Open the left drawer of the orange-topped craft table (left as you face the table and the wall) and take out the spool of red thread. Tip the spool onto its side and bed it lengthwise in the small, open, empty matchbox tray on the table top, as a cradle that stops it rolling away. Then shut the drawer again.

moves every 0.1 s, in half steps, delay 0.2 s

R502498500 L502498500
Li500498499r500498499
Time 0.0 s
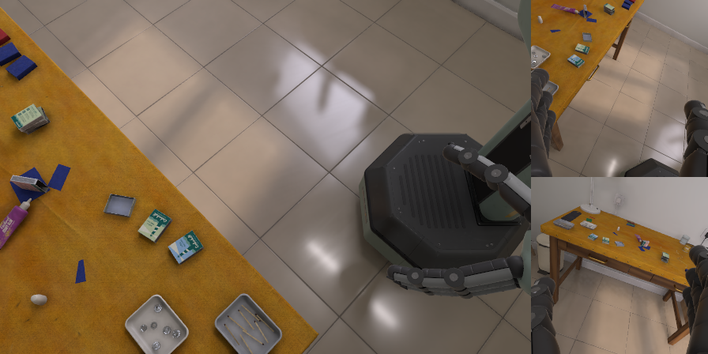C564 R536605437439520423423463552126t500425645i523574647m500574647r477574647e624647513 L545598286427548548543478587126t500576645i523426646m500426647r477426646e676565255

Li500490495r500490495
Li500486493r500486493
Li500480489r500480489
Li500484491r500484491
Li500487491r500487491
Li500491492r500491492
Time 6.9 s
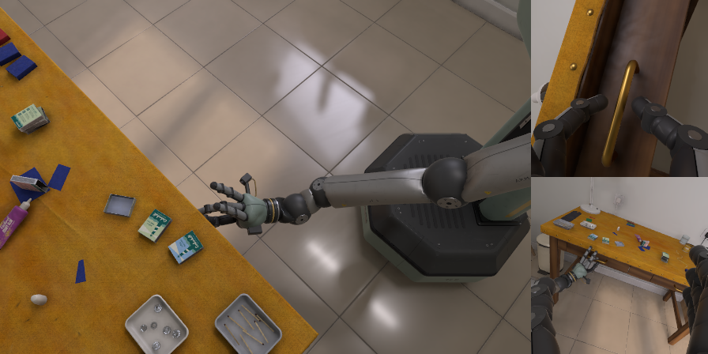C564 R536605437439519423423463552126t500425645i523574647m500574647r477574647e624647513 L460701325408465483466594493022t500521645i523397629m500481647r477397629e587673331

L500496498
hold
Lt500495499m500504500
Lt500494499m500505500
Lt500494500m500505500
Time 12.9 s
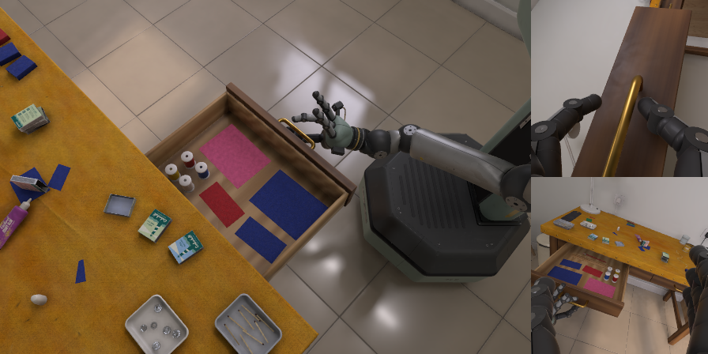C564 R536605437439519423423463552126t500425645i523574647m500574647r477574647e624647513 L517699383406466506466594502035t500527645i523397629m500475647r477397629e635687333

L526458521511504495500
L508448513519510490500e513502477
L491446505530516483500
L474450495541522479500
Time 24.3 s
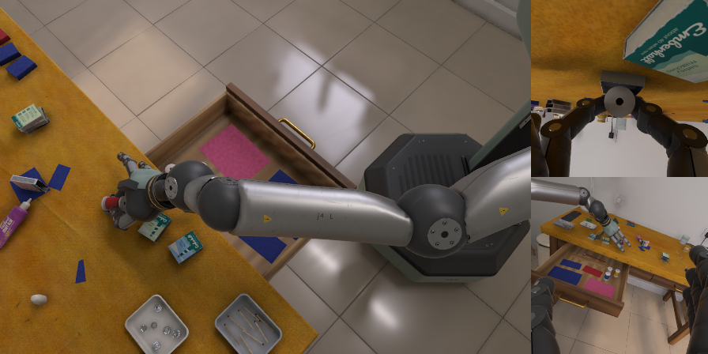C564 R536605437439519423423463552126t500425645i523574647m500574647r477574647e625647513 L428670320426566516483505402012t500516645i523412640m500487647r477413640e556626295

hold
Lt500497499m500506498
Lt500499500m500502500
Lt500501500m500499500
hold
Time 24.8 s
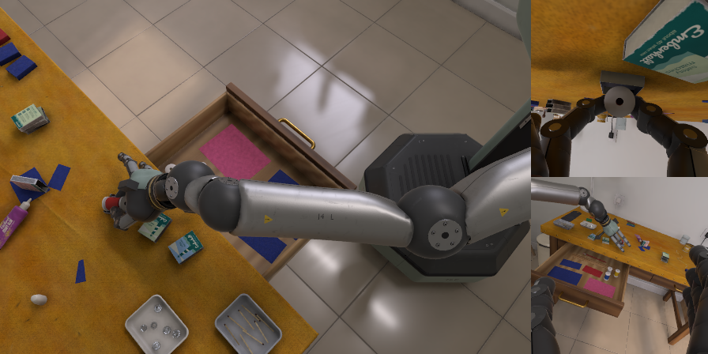C564 R536605437439519423423463552126t500425645i523574647m500574647r477574647e625647513 L428670320426566516483505402013t500516645i523412640m500486647r477413640e556626294

Lt500501500
Lt500501500m500499500
Lt500504500m500497500
hold
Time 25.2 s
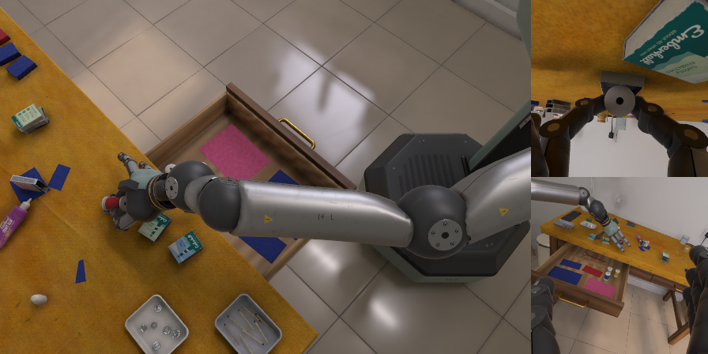C564 R536605437439519423423463552126t500425645i523574647m500574647r477574647e625647513 L428670320426566516483505402015t500518645i523412640m500485647r477413640e556626294

Lt500502500i500495496m500497500r500494496
Li500490493r500490493
Li500488491r500489493
L502496500i500490493r500491494
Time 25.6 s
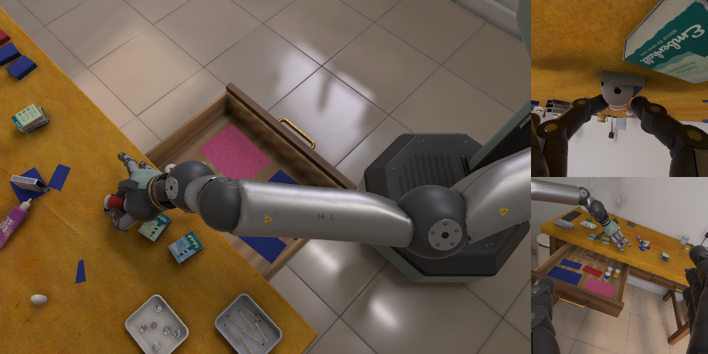C564 R536605437439519423423463552126t500425645i523574647m500574647r477574647e625647513 L428670320426566516483505402021t500521645i523409638m500482647r477409638e556626294

L502494500i500494495r500493495
L502494498i500496497r500496496
L502490498t500501500m500499500
L504480497t500504500m500496500r500499499
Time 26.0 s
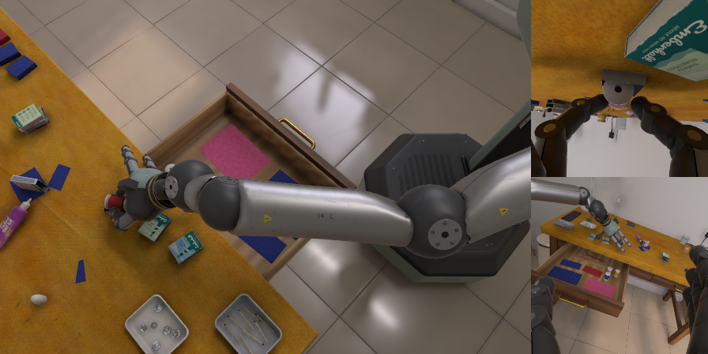C564 R536605437439519423423463552126t500425645i523574647m500574647r477574647e625647513 L428669320426566516483505402021t500520645i523399630m500481647r477399630e556626294

L510468497t500507500m500493500r500496496
L521454494r500496496
L529446493
L527452493r500496496
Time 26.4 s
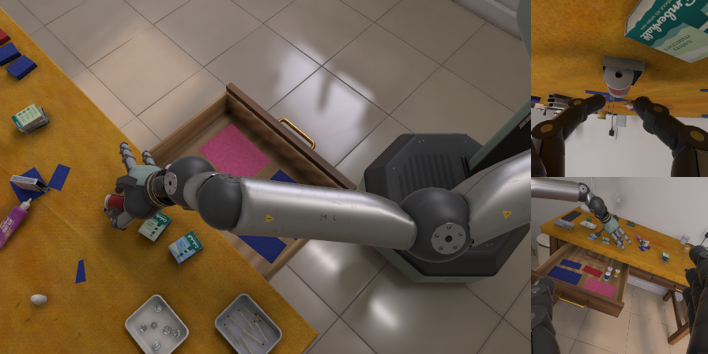C564 R536605437439519423423463552126t500425645i523574647m500574647r477574647e625647513 L430662319426566516483505402033t500526645i523398629m500476647r477400632e557625291

L521468494r500496496
L512482497r500496496
hold
hold
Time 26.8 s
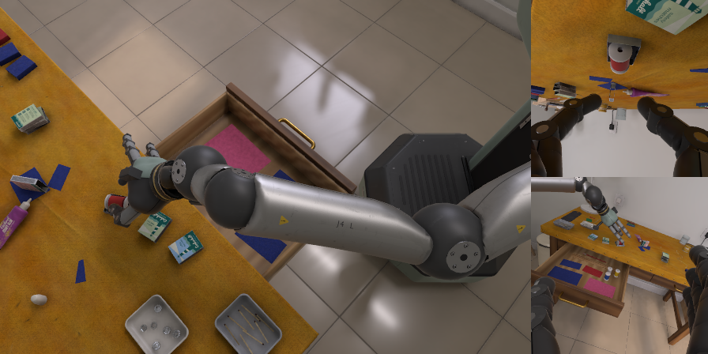C564 R536605437439519423423463552126t500425645i523574647m500574647r477574647e625647513 L434656318426566516483505402035t500527645i523398629m500474647r477401632e558625287

hold
L506490497t500497500m500503500r500496497
L514480498t500494500m500506500
L525474507
L538476523t500494500m500505500
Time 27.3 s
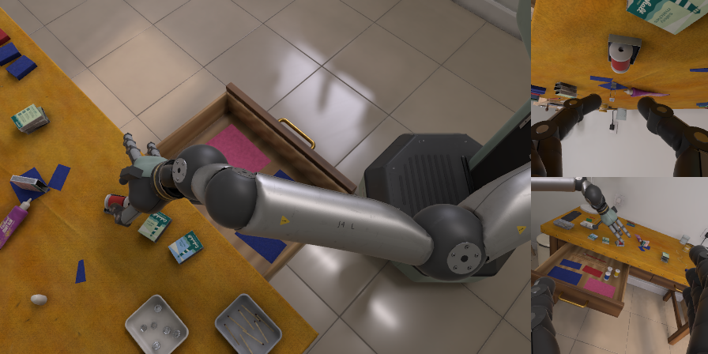C564 R536605437439519423423463552126t500425645i523574647m500574647r477574647e625647513 L435654318427566516483505402031t500526645i523398629m500476647r477399631e559625286

L549486544t500496499m500506498r500501500
L557500563498498500500t500498500m500502500r500500499
L561516582t500499500m500501500r500499499
L561528592498498500500
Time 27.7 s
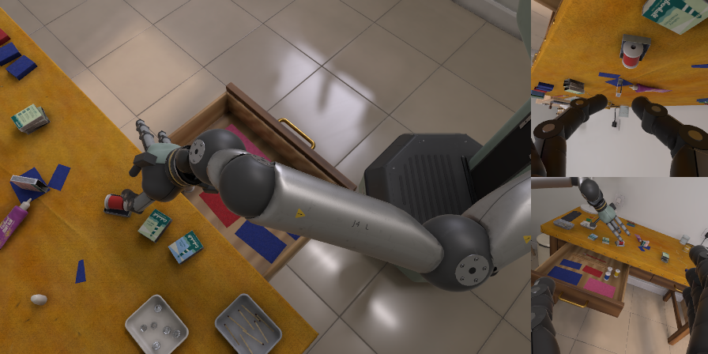C564 R536605437439519423423463552126t500425645i523574647m500574647r477574647e625647513 L443651325426566516483505402021t500521645i523398629m500482646r477399630e562629283

L563534596498498498500r500499500
L561534596
L563534598500498498500
L564536600498498498500
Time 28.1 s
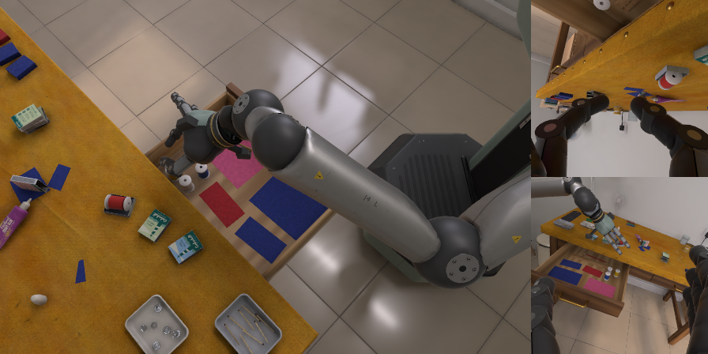C564 R536605437439519423423463552126t500425645i523574647m500574647r477574647e624647513 L456658345427567514485504401020t500520645i523398629m500482647r477396628e563637289

L566536601498498500500
L565536598498498500500
L563534596498498498500
L563534596498498498500
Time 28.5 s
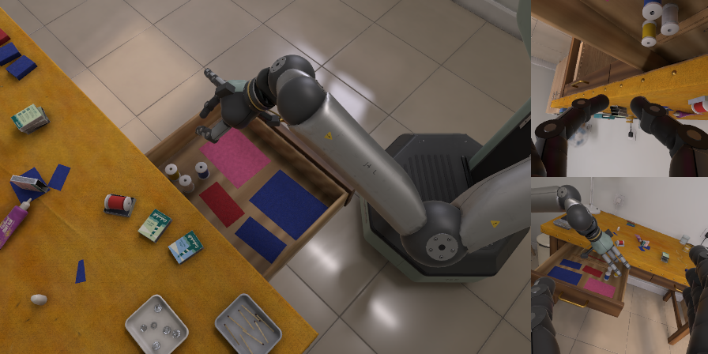C564 R536605437439519423423463552126t500425645i523574647m500574647r477574647e624647513 L470666367427567512487502401020t500520645i523398629m500482647r477397629e563645299

L565536598
L563534596500498500500
L563536596498498498500
L559538592498498498500
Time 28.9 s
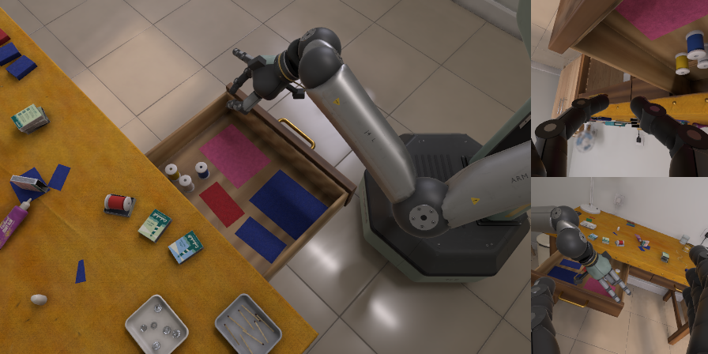C564 R536605438439519423423463552126t500425645i523574647m500574647r477574647e624647513 L484675388428568510488501401020t500520645i523398629m500482647r477397629e564652313

L553546579
L541556559500498500500
L524564535
L510572515
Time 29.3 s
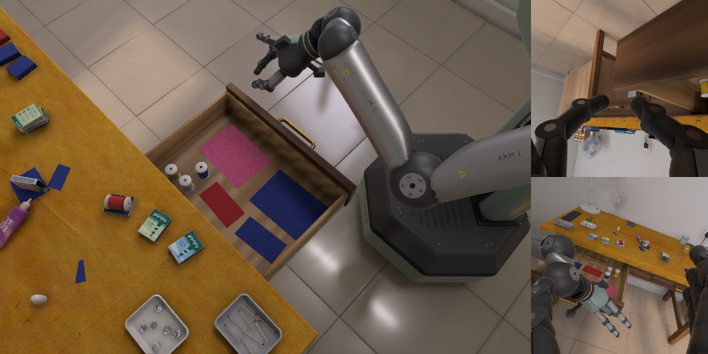C564 R536605438439519423423463552126t500425645i523574647m500574647r477574647e624647513 L495685407428569508490500401020t500520645i523398629m500482647r477397629e564652324

L495560495
L490548487
L490528487
L493516489
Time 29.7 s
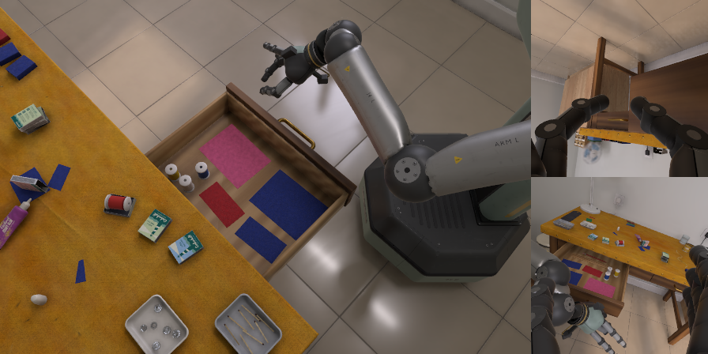C564 R536605437439519423423463552126t500425645i523574647m500574647r477574647e624647513 L496699410428569507490500400020t500520645i523398629m500482647r477397629e562649322

L497504494
hold
hold
hold
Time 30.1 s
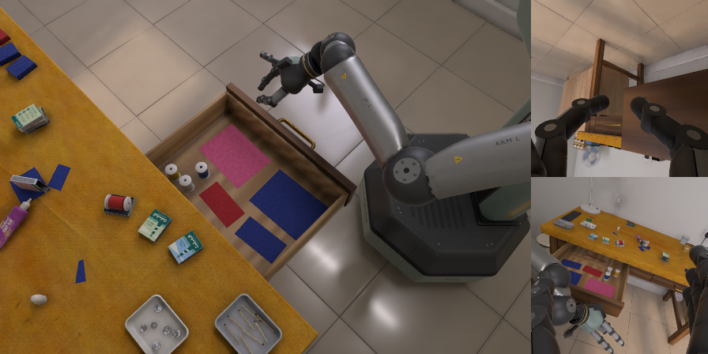C564 R536605437439519423423463552126t500425645i523574647m500574647r477574647e624647513 L495702408428569507490500400020t500520645i523398629m500482647r477397629e561648321

L497498496
L491498489
L482498480500498502500
L475498471500496502500
L464498463500496504500
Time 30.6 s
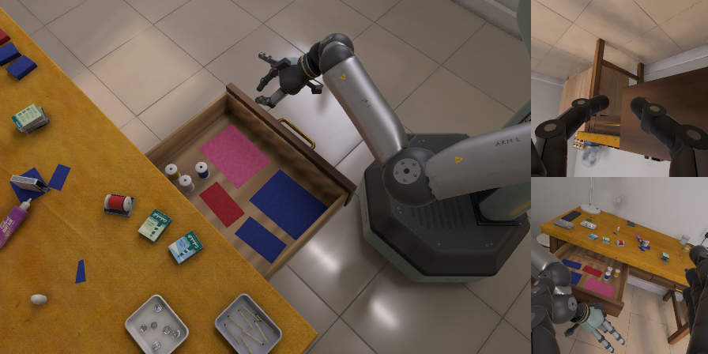C564 R536605437439519423423463552126t500425645i523574647m500574647r477574647e624647513 L493702406428569507490500400020t500520645i523398629m500482647r477397629e561647320

L453498452499494506500
L441500440501492508500
L434500432501490508500
L428500425501488510500
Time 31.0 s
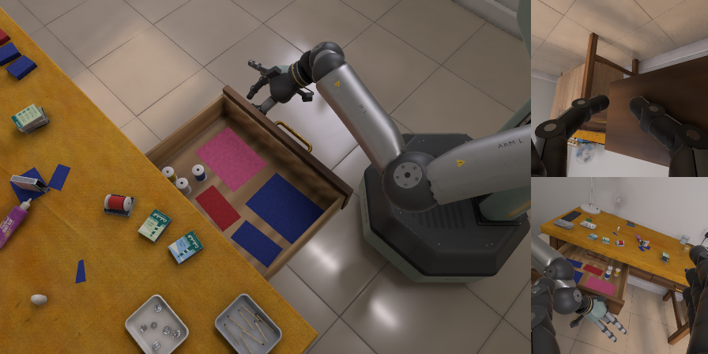C564 R536605438439519423423463552126t500425645i523574647m500574647r477574647e624647513 L484702398425567504494500400018t500518644i523398629m500482647r477397629e559643315

R502498498 L423500420499486512500t500504501e486468482
L419500418498486514500
L419500418500486514500t500506502
L417500416498486514500t500506502
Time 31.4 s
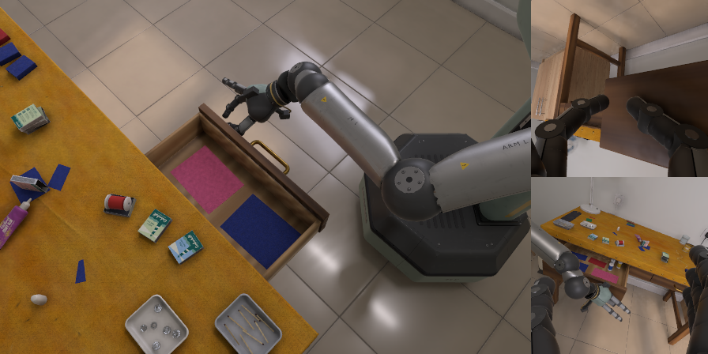C564 R536605438439519423423463552126t500425645i523574647m500574647r477574647e624647513 L466702381420559496505500400017t500516644i523398629m500482647r477397629e556637311

L419500418499486512500t500507502
L423502420499486512500t500508502
L428502425499486512500t500508502
L436500432499488512500t500508502
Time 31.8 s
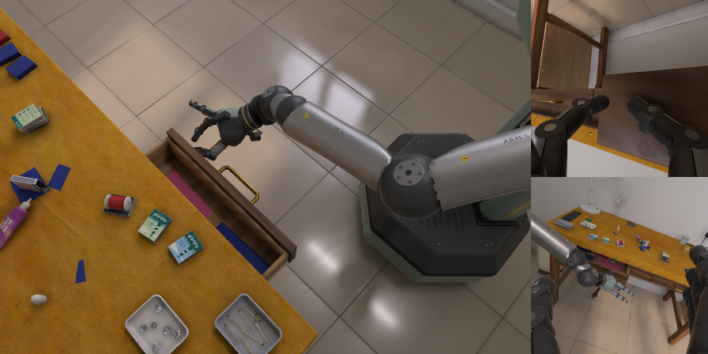C564 R536605437439519423423463552126t500425645i523574647m500574647r477574647e624647513 L451702366416553488514500401017t500517644i523398629m500482647r477397629e555635312

L445498439497490510500t500508502
L461498455497494506500
L470498464500496504500t500507502
L477500473500496504500
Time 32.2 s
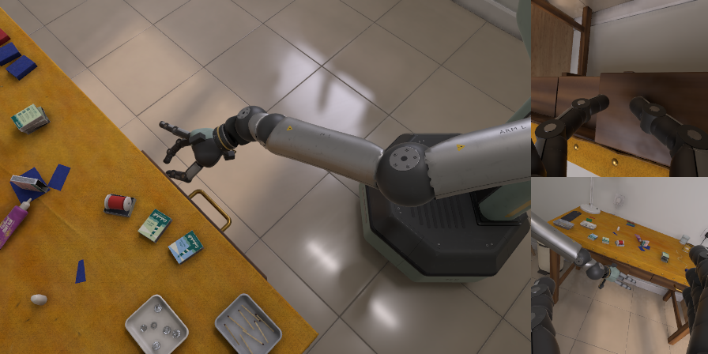C564 R536605437439519423423463552126t500425645i523574647m500574647r477574647e625647513 L437702352413546480522500402021t500521645i523398629m500482647r477397629e555636319

L483500476
L488500482500498502500t500505502
L493498487t500504502
L499498494t500503501
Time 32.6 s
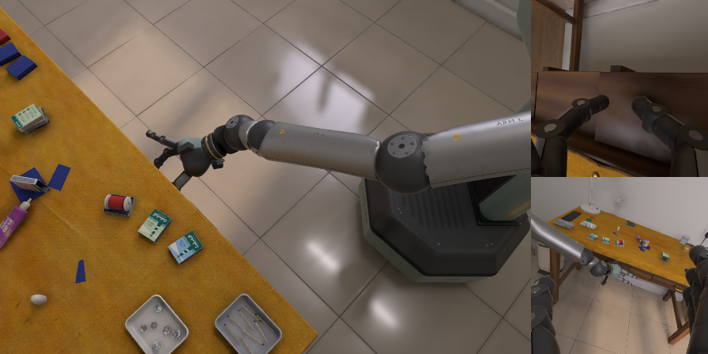C564 R536605438439519423423463552126t500425645i523574647m500574647r477574647e625647513 L433702348413544479524500403022t500522645i523398629m500482647r477397629e555636323

hold
Lt500502501
Lt500502501
hold
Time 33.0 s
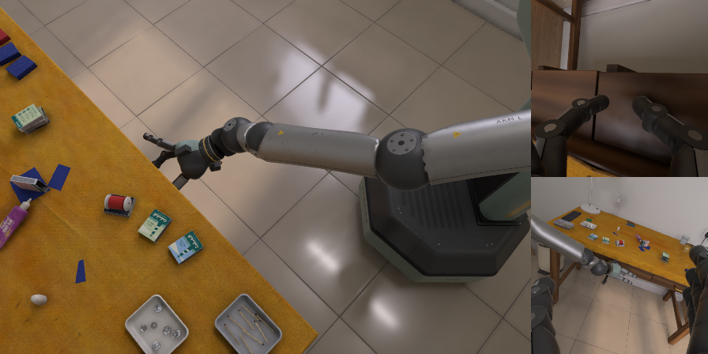C564 R536605437439519423423463552126t500425645i523574647m500574647r477574647e625647513 L432702347413544478524500403022t500522646i523398629m500482647r477397629e555636323

Lt500502501
L502498498t500502500m500499500
L508498501t500506500m500495500
L517498506t500511500m500492500
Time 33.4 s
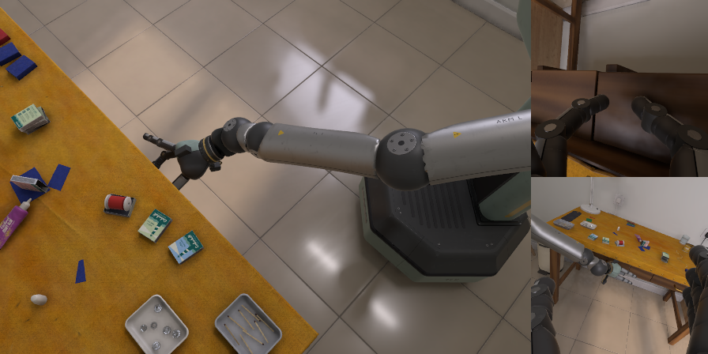C564 R536605437439519423423463552126t500425645i523574647m500574647r477574647e625647513 L432702347413544478524500403022t500521646i523398629m500482647r477397629e555636323

L532496518t500511499m500489499
L547494526t500510499m500488500
L559488531t500506499e499492462
L564482534m500495500
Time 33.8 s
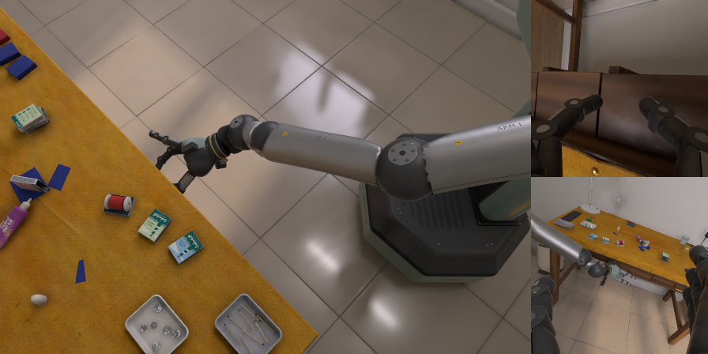C564 R536605437439519423423463552126t500425645i523574647m500574647r477574647e625647513 L438702351413544478524500403042t500532645i523398629m500472646r477397629e555636317

L566474536
L562472534
L547476526
L530484516
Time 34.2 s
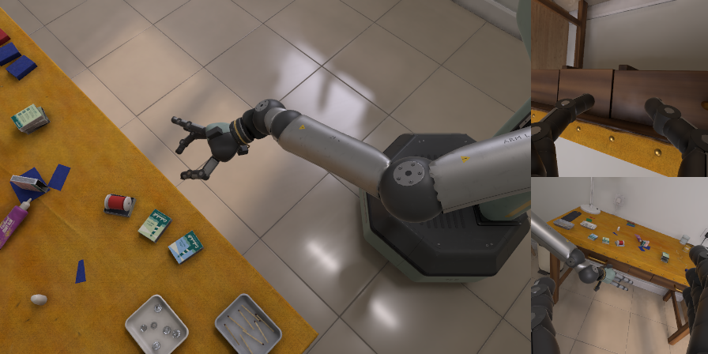C564 R536605437439519423423463552126t500425645i523574647m500574647r477574647e625647513 L453697359413544479524500403050t500535645i523398629m500467647r477397629e555635308

L513492506
hold
hold
hold
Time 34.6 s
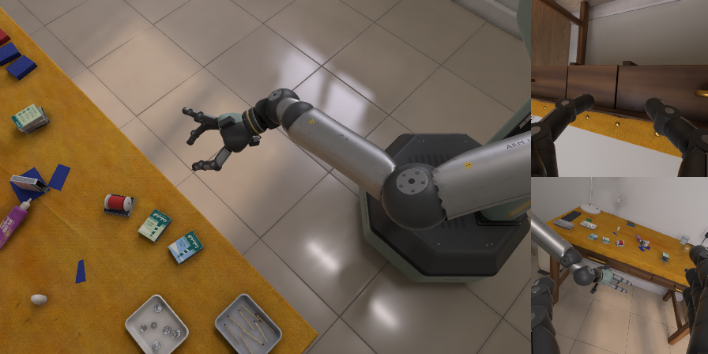C564 R536605437439519423423463552126t500425645i523574647m500574647r477574647e624647513 L456696361413544478524500403050t500535645i523398629m500467647r477397629e556635307

hold
hold
hold
hold
